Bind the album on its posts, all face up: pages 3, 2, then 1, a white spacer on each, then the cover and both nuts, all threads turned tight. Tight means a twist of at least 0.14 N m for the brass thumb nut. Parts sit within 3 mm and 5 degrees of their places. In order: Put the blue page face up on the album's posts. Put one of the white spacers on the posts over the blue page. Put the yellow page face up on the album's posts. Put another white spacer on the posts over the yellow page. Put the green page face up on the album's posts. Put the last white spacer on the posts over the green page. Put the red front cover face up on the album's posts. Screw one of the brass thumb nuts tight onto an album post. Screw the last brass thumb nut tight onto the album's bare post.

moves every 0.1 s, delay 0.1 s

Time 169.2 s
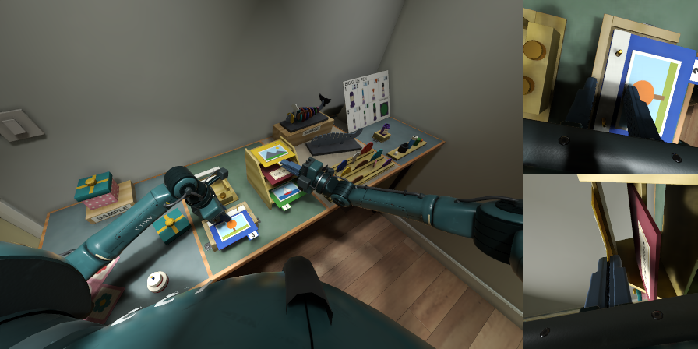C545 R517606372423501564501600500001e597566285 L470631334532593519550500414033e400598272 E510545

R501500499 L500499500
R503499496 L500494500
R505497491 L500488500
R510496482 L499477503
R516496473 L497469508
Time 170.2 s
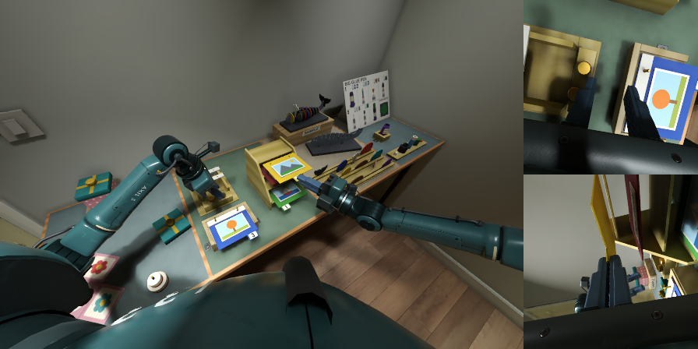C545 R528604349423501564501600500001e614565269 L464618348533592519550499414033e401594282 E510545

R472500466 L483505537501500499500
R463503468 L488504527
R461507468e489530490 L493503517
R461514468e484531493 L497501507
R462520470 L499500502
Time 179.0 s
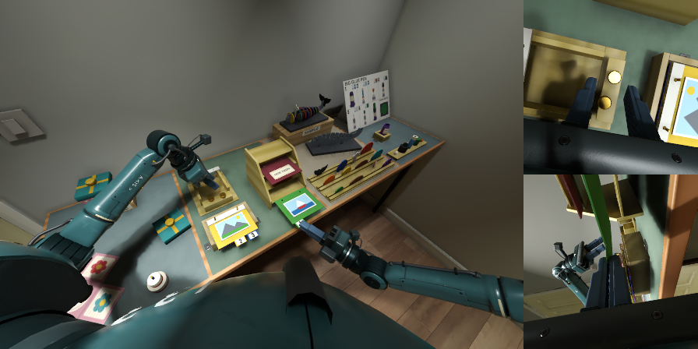C545 R528628324423501564501600500001e615576258 L458618359537591521550500414033e401592284 E510545

R452491483 L495503511
R446491484e481523501 L498501504501500500500
R446492484
R446493484
R446495484
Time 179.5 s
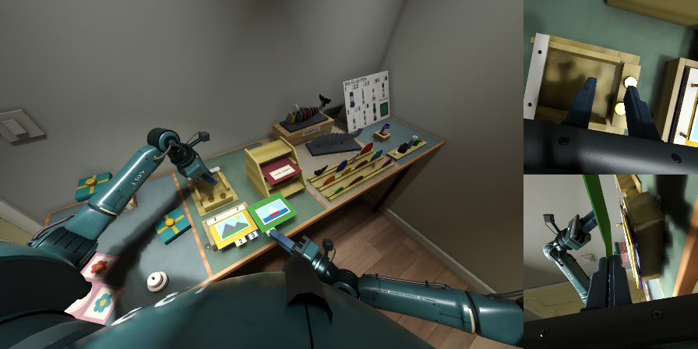C545 R503625315423500564500600500001e608587256 L456620363537590522550500414033e402591287 E510545

R446495484e466529500
R450497486
R456501489
R468505493
R482507497
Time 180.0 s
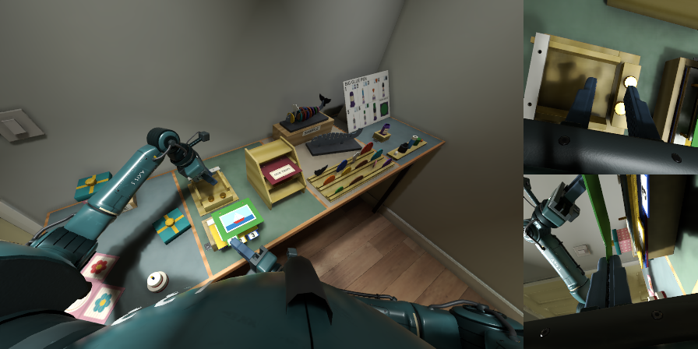C545 R477623308423500563500600500001e591601255 L456619363537590522550500414033e402591287 E510545

R493507499
hold
hold
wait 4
R501500501
hold
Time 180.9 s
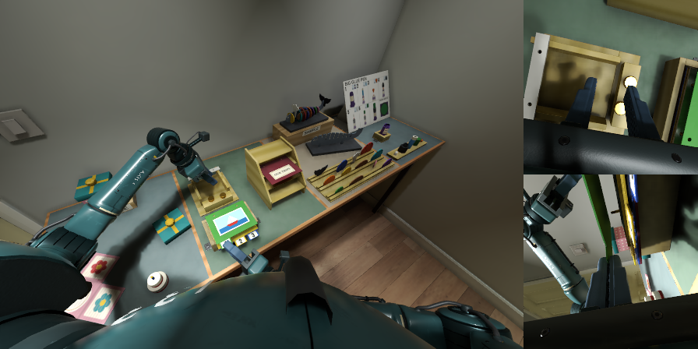C545 R474625307423500563500600500001e586604255 L456619363537590522550500414033e402591287 E510545

hold
hold
R500502499 L497501504
R500505498500499500500 L493503510
R500508498 L487505518500500499500
R500509499 L481508526
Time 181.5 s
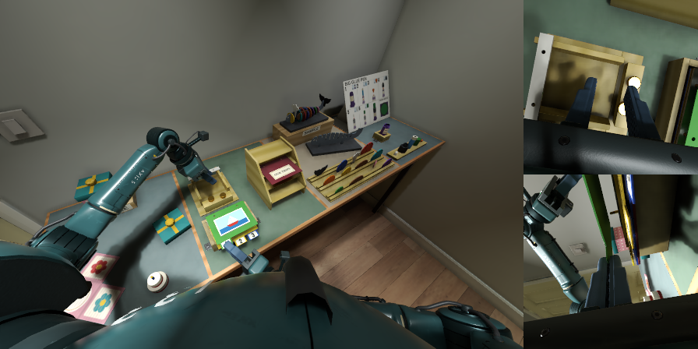C545 R474626307422501563500600500001e586603256 L455620365537590522550500414033e402590287 E510545

R500510500 L475510533
R500510500 L474512536
R500506500 L477511533500500500500
L482511525
L489515514
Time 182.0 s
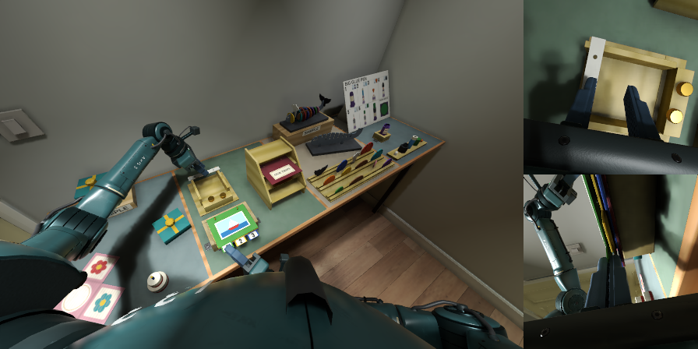C545 R474631307422500563500600500001e585604256 L443625381538590521550499414033e406585296 E510545

L496518505e508504502
L499516501
L500511500
L500506500
hold
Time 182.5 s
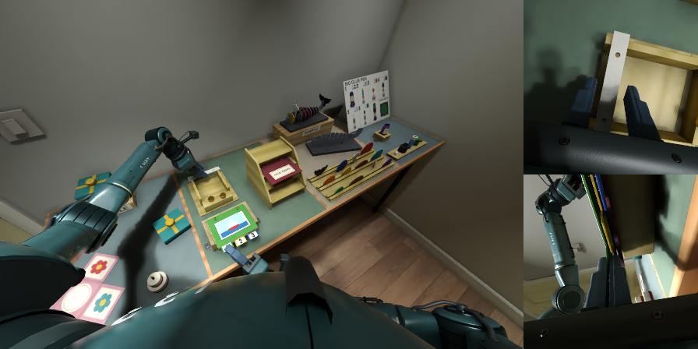C545 R474631307422500563500600500001e585604256 L440632384538590521550500413033e410585298 E510545

hold
hold
R500500500500500500521 L500500500500500500482
hold
hold
hold
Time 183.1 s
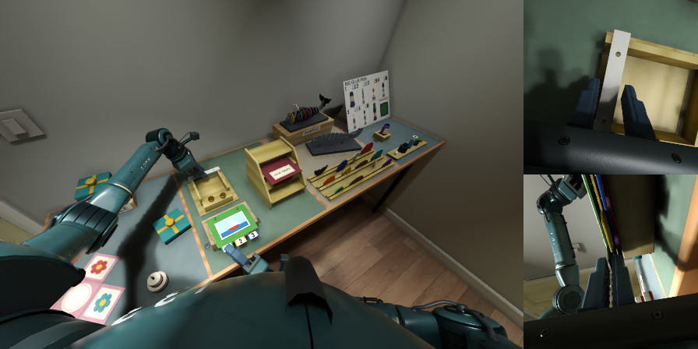C545 R474631307422500563500600500010e585604256 L441633384538590522550500414022e410586298 E510545

hold
hold
R502500499 L500497500
R506500496 L500492500
R514500493 L501484499
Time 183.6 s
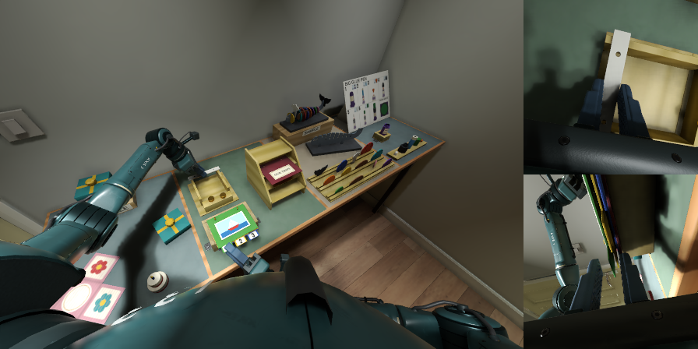C545 R475631307422500563500600500022e585604256 L441632384538590522550500414018e410586298 E510545

R522499491 L503476496
R529496498e525487499 L508475487
R532493511e526481506 L514481476
R535490524 L520490466
R537488530 L523496459
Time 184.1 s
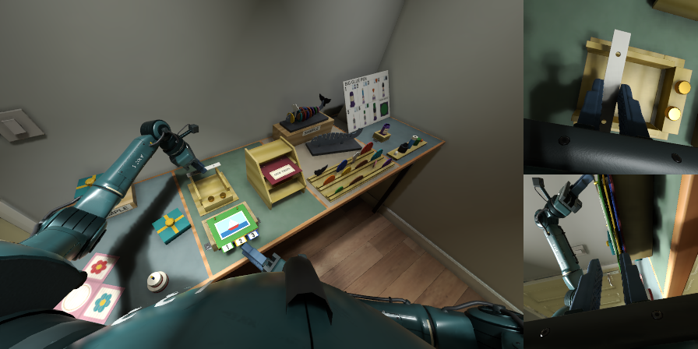C545 R488629308422501563500600500022e595599255 L445622377537590522550500414018e405586295 E510545

R538487533 L526499456e490516473
R536487534 L526499455
R535488536 L527499455
R534488538 L527500455
R533487539e510472517 L527500456
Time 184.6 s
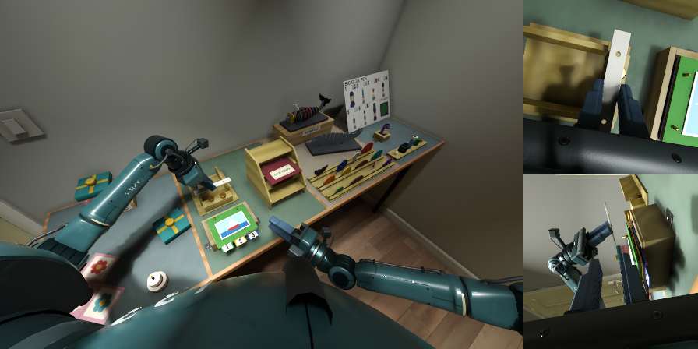C545 R507622325422500563500600500022e607585260 L458621354538590522551500414018e399592282 E510545

R532488539e508472518 L525500458
R532488540e505474518 L522501463
R531489540e502476517 L518504471
R526490540 L512507481
R517494537 L505511491
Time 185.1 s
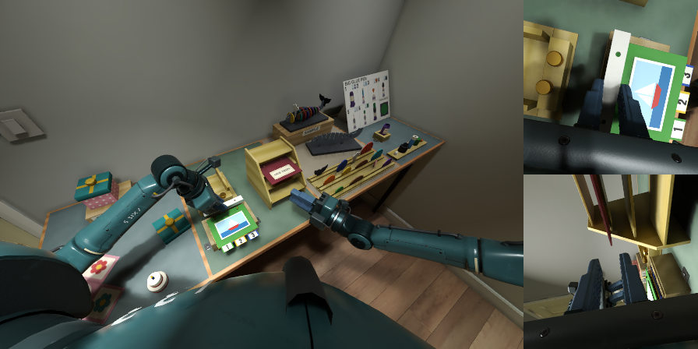C545 R524615346422500563500600500022e610571269 L469622335538590522550500414018e398596273 E510545

R509497530 L501510497
R504499521500500499500 L500505500
R502500511
hold
R500500501
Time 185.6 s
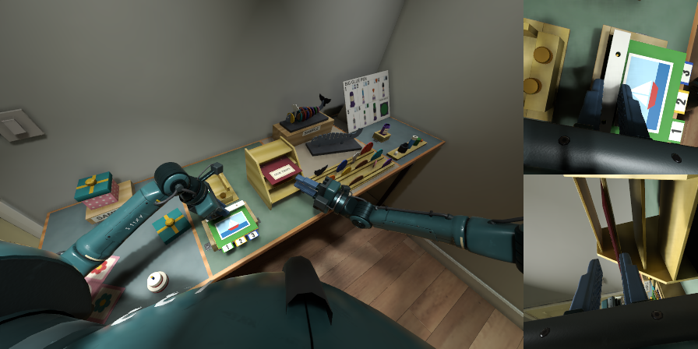C545 R528614358422501563501600500022e606567276 L470625334538590522550499414018e398597271 E510545

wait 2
R497501502 L500502500
R494503504 L501503500
R490504508 L501505500
R488504510 L500505500
R487503510 L500506500
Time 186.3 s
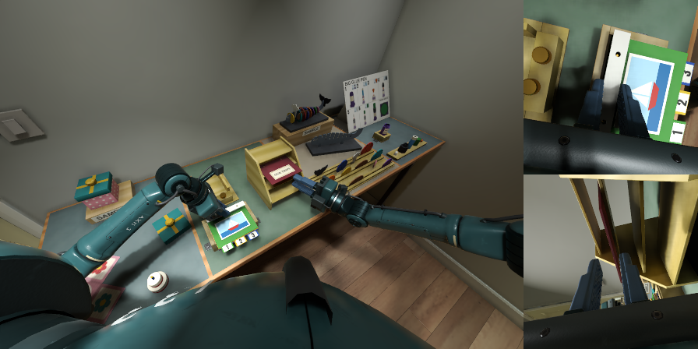C545 R526615360422501563501600500022e604568278 L470626334538590522550499414018e399598270 E510545

R489502508 L500505500
R491501507
R493500505
R496500503
hold
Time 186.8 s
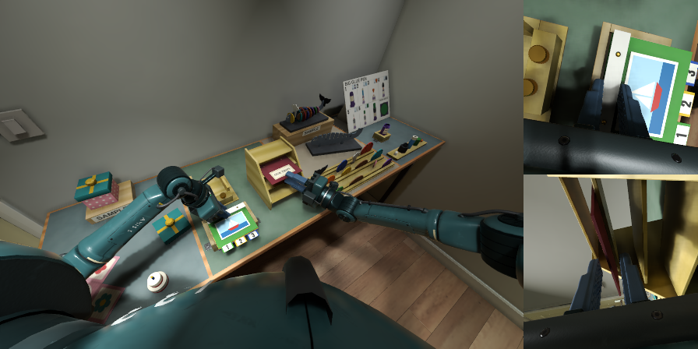C545 R520616364422501563501600500022e599570281 L470628334538590522550499414018e399598270 E510545

hold
hold
R501500500500500501478 L500500500500500500514
hold
R500500500
hold
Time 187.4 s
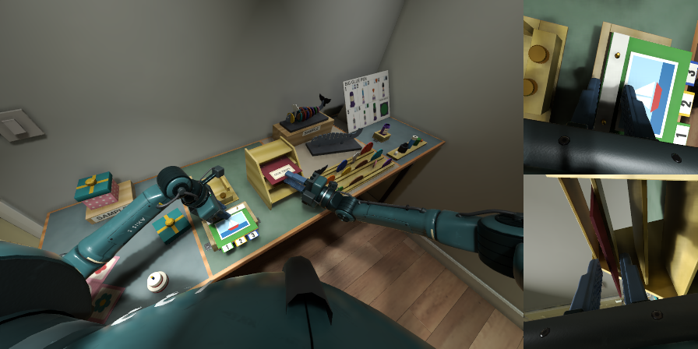C545 R520616364422500563500600500022e598571282 L470628334538590522550499414031e399598270 E510545

hold
hold
hold
hold
R501499498
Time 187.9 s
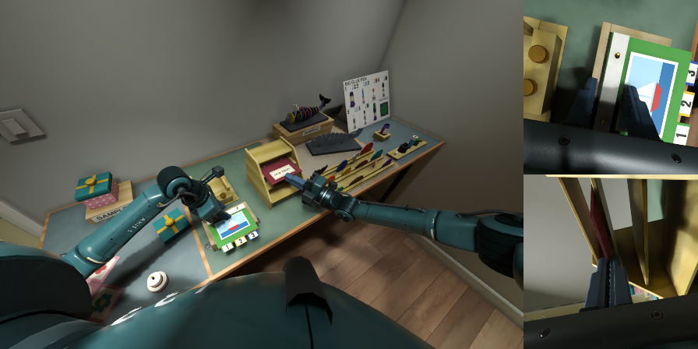C545 R520616364422500563500600500001e598571282 L470628334538590522550499414032e399598270 E510545

R504498494 L500499500
R509496486 L500498500
R514496477 L500497500
R518496468e527493478 L500496500499497500500
R521497461499500500500e529492474 L500495500497493500500e506504501
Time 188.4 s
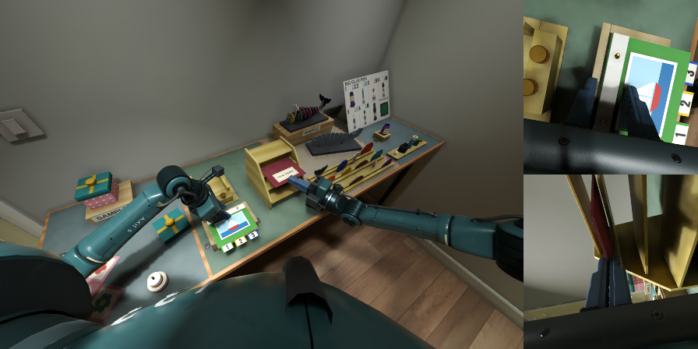C545 R523615359422500563500600500001e604570277 L470627334538590522550499414032e399598270 E510545

R513499461e525496473 L500493499494489500500
R498501465499500500500e515503479 L499492499492486500500
R479502469499500499500e505510486 L499491500491483500500
R465503472498500499500 L498490501491482500500
R457504473497500499500 L498488501492482500500
